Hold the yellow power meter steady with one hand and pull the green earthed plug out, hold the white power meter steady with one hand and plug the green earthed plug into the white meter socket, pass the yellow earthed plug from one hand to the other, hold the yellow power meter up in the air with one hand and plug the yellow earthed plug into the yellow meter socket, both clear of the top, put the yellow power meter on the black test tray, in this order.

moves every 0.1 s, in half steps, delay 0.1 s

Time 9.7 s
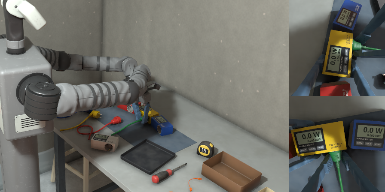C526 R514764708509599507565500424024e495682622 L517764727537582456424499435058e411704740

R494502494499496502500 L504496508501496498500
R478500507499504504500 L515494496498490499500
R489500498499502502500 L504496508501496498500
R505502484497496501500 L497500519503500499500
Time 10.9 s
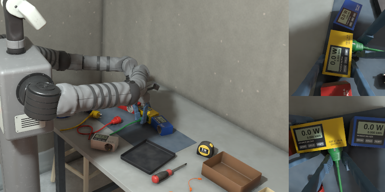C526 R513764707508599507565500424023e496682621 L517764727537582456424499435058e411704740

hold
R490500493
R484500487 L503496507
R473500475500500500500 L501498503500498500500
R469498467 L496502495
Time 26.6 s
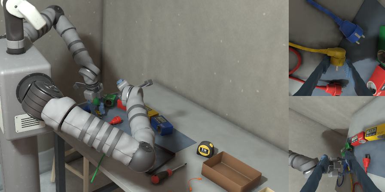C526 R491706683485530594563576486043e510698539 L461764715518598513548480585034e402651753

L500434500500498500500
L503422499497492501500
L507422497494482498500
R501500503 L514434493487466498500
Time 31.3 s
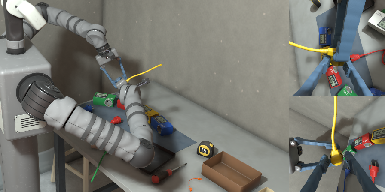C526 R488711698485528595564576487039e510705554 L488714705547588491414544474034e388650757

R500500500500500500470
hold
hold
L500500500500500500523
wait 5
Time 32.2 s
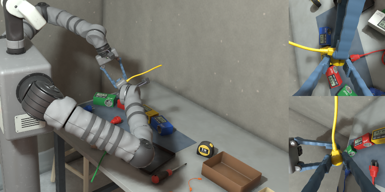C526 R488711698485528595564576487027e510705554 L488714705547588491414544474034e388650757

hold
hold
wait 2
R501500498 L497496501
R502498494 L494490501
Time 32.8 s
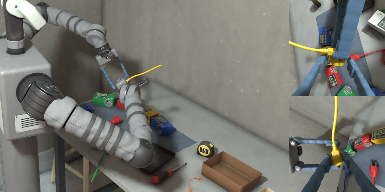C526 R488711698485528595564576487027e510705554 L488714705547588491414544474058e388650757

R502494482 L486474503
R504490469 L475454505
R510492456502500497500 L475450510501498503500
R517498449505498489500 L486466514502494508500
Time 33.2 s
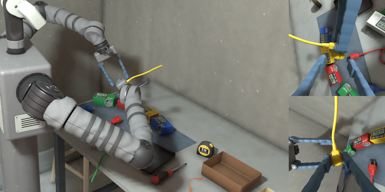C526 R489710695485528595564576487027e510704552 L485709705548587491414544474058e385649758

R533510436509498475500 L513504523502488516524
R550524418515496459500 L546548535504478527500e583484480
R558532412518494452500 L563574542503474531500e607490472
R554532418518494454500 L565580540503474531500
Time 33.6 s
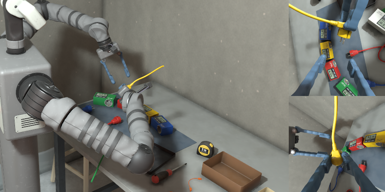C526 R494712684488525596575566492027e509701540 L488711710539592495413536467067e388646756

R548528431515496459500 L557572537504476527500
R544526438513498463500 L553566535505478525500
R556530427516498458500 L561576538506476528500
R568536408520496448500 L575592547507472533500
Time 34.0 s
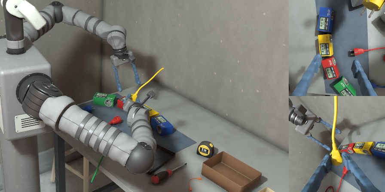C526 R502717672491519598588547499027e508691527 L498722716524597501413522456082e405646751

R574540395523494441500 L585604553506468538500
R570542390522494438500 L587606553506466538500
R556538405518494447500 L574592544505470532500
R540530428513496458500 L557570533506478523500
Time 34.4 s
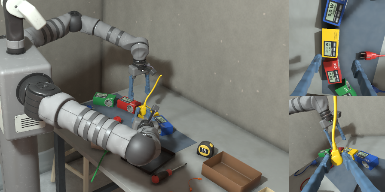C526 R514723656493510599599515505027e508677519 L511739724502600506419505442082e427652739

R524518456508496474500 L534542520504486515500
R513508477504498486500 L518522512
hold
R501500498
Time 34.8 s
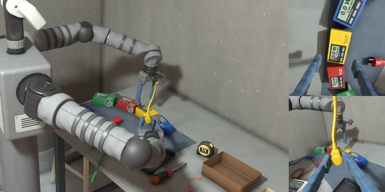C526 R518726648493506600600500507027e505677515 L517746727492599507424499435082e441660726

hold
hold
L500506500
L500516500
L497538501
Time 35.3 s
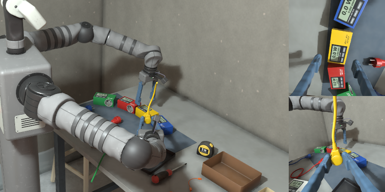C526 R518726648493506600600500507027e505677515 L517747727493599508424499435082e441660726

L497560501
L496578502
L498582503
L498566503
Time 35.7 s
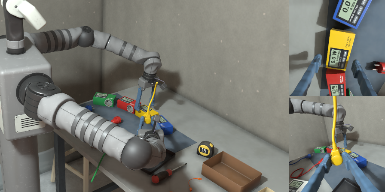C526 R518726648493506600600500507027e505677515 L517758728492599508424499435082e442667725

L499544502501500498460
R500498500 L501520503501500498460
L500510500501500498460
hold
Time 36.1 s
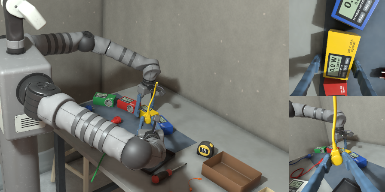C526 R518726648493506600600500507027e505677515 L516764728493599508424500435082e443671724

R500498500 L500500500500500500500
L500500500500500500460
L500498500500500500490
L500498500500500500490
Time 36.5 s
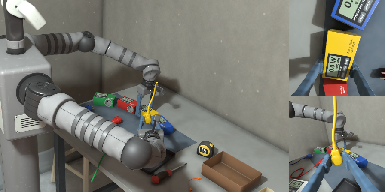C526 R518726648493506600600500507027e505677515 L516764728493599508424500435058e442671724

L500498500500500500490
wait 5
L500492500
L500482500
L500454500
L500430500
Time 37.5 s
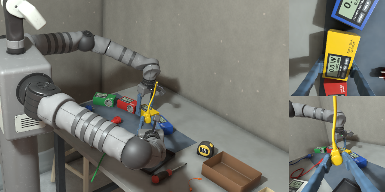C526 R518726648493506600600500507027e505677515 L516762728493599509424500435058e442670725

L499414497
L498412489499496502500
R501500503 L490428467499484502500
R499500504 L485444442499470502500
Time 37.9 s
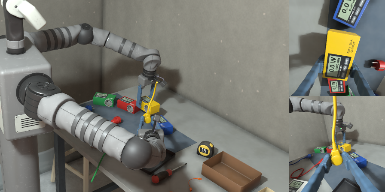C526 R518726648493506600600500507027e505677515 L516749727493599508425500434058e441662727

R500500507 L479456412497458501500
R500500507 L473458391497448501500
R499500509500502500500 L470460379496442502500
R499500509 L469460376496440502500
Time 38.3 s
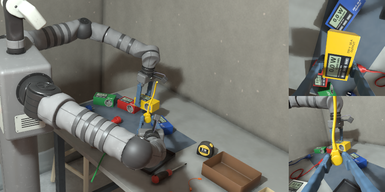C526 R519726649493506600600500507027e506677515 L513742713491599506442500418058e440656727

R499500509 L468462374494440501500
R499500509 L470460372494440501500
R499500509 L468460374496438502500
R499500509 L471460378496440502500
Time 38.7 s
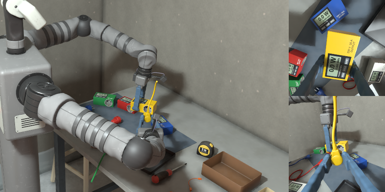C526 R518726651494506600600500507027e506678516 L508735692490599500473498404058e440653727

R499500509 L473466391496446502500
R500500507 L477472408497456501500
L483482438497470501500
L492490466
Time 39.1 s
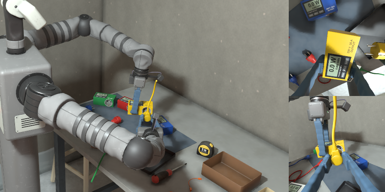C526 R518726652494506600600500506027e506679517 L503730675490599496502496400058e442651724

L497494486
hold
hold
hold
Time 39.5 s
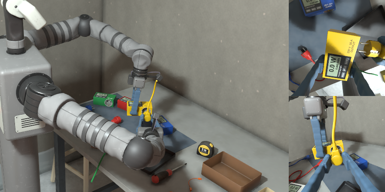C526 R518726652494506600600500506027e507679517 L503729672490599495507496400058e442651724

hold
R499500504
R498500511503502499500
R497500519
R496502528501504498500
R496500531
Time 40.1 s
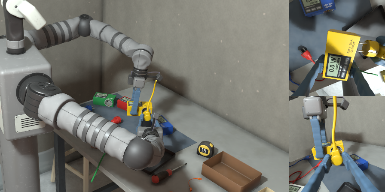C526 R518726653494505600600500506027e507680518 L503729672490599495507496400058e442651724

R497500529
R498500525
R497500522e510502518 L501500498
R498500521 L499498497
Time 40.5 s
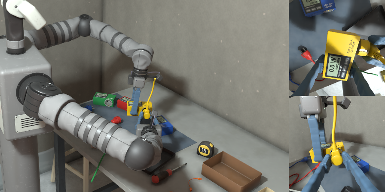C526 R518726658495505600600499505027e508682521 L503729672490599495507496400058e442651724

R500500519 L499498494498502499500
R498500518 L500498493498504499500
R497498519 L499498490498506499500
R495498523500498500500 L501496484498508499500
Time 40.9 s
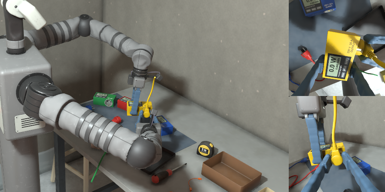C526 R517726661496505600600499505027e509683523 L503729672490599495507496400058e442651724

R491498525502496501500 L502496479498510499500
R490498527 L503494481497510498500
R487496530502494501500 L505494474496514499500
R485496531 L503494473
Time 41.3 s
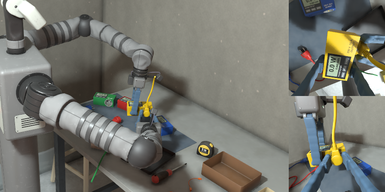C526 R517726663495505600600499505027e509683525 L503729672490599495507496400059e442651723

R485496531 L504494472495516497500
hold
hold
R486496522 L504494479497512498500
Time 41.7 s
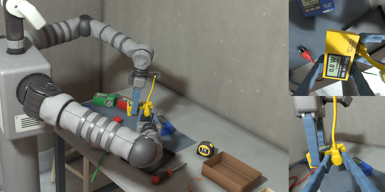C526 R517726664495505600600499505027e510683526 L503729672489599495507495400059e443651723

R488498518 L503496485498510499500
R491498511500498500500 L502496494498506499500
R494500506500500500500 L499500502501502498500
R497502501500502500500 L500500507501498498500
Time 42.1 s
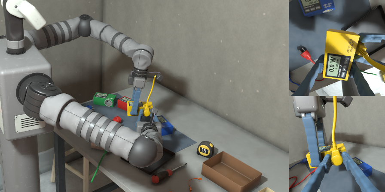C526 R517726664495505600600499505027e510683526 L503729672489599495507495400059e443651723

R499502497 L501500510503496499500
L501500510
hold
R502502494
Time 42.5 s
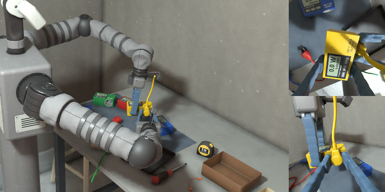C526 R517726664495505600600499505027e510684526 L502729672489599495506496400059e442651723

hold
hold
R501500496 L499500504500496500500
R501500496500500500516 L502500501500498500500
R499500497
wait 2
L500498500
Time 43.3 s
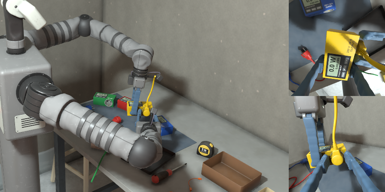C526 R517726664495505600600499505043e510684526 L503729672489599495507496400059e442651723

hold
R501500498
R501500491
R500500481
R502498461
R504496440 L501500498
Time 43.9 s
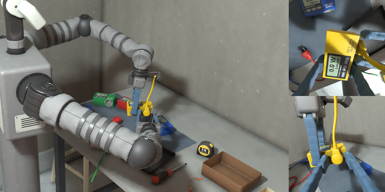C526 R517726663495505600600499505043e509684525 L503729672489599495507496400059e442651723

R508492426 L504508491501508498500
R510490423 L512518479501516498500
R519484421 L524538456503532499500
R525482418499498502500 L537554436503546499500
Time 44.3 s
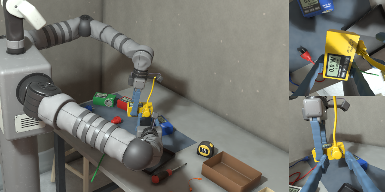C526 R518725652496505600600499505043e506680517 L503730671489599496504496400059e443652722

R531478413 L546570420504556498500
R532476408 L550576413505562496500
R533476407500496500500e465460448 L551578412505564496500
R533476409 L550576413505564496500
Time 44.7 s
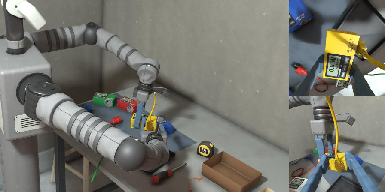C526 R523722638495506600600500505043e501673507 L510741660489599500476498403059e452657709

R529478423500496500500 L545564424504556498500
R523484441 L536550442502544497500
R513490463 L523530465
L512516482499514497500
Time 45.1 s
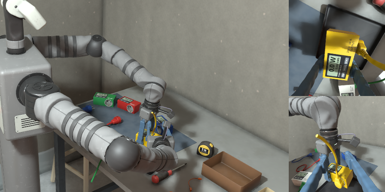C526 R527718625494506600600500507043e495669500 L517752647490599506446500416059e459664691

hold
R501498498
hold
hold
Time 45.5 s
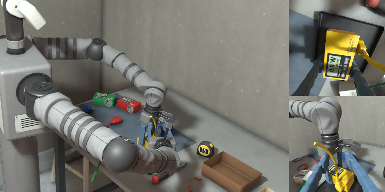C526 R528718622493506600600500507043e494669499 L519754645491599507441501420059e460665688

R500500500
hold
L500502500
L500510500
L500522500
L500538500
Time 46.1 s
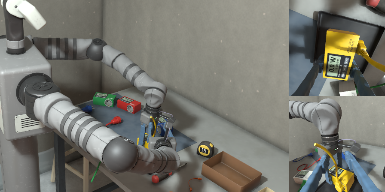C526 R528718622493506600600500507043e494669499 L519755645491599507441500419059e460666688

L500542500
L501538498
L501528498
L500518500
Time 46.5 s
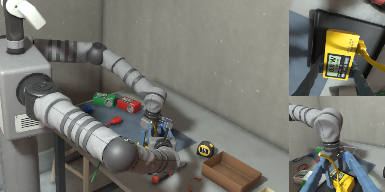C526 R528718622493506600600500507043e494669499 L519761644491599507441500419059e460670687

L500510500
L500504500
hold
hold
L500498500
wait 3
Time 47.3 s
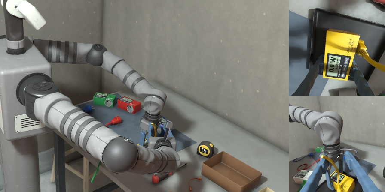C526 R528718622493506600600500507043e494669499 L519763644491599507441500419059e460671686

L500500500500500500523
hold
hold
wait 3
L500498500
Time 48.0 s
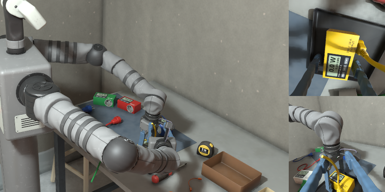C526 R528718622493506600600500507043e494669499 L519763644491599507441500419082e460671686

L500492500
L501476498
L501446498
L503416499
L500396507
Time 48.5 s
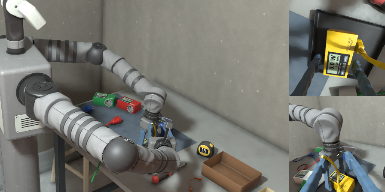C526 R528718622493506600600500507043e494669499 L519759644492599507441501420082e460669687

L498390518
L496396536
L493412543
L492436541
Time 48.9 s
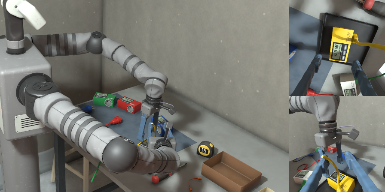C526 R528718622493506600600500507043e494669499 L519742647492599507441501420082e459657691

L495458530
hold
hold
L499498502
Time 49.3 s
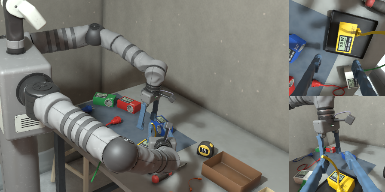C526 R528718622493506600600500507043e494669499 L518734652492599507441501420082e457651696

hold
hold
R501500491
R502498479
R504498450
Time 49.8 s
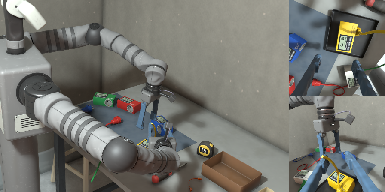C526 R528718622493506600600500507043e494669499 L518734653491599507441500419082e457651696

R506496422
R510494398
R509494388
R506494403
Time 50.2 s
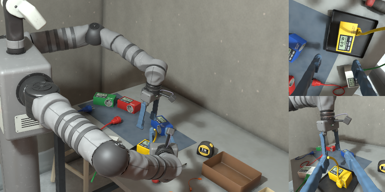C526 R529717609493506600600500507043e488668493 L518733653492599507441500419082e457651696

R504496428
R503498459
hold
hold
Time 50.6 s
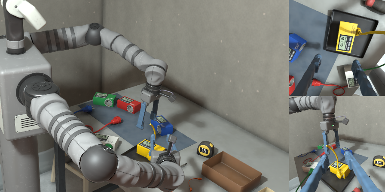C526 R530716598493506600600500507043e480668487 L518734653492599507441500419082e457651696

hold
hold
hold
hold
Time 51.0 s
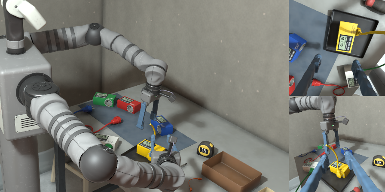C526 R530716597493506600600500507043e480668487 L518734653491599507441500419082e457651696

hold
hold
hold
hold
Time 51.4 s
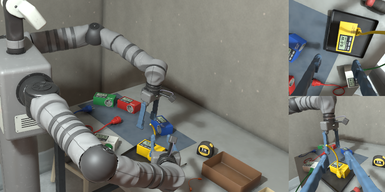C526 R530716597493506600600500507043e480668487 L518734653491599507441501419082e457651696

done
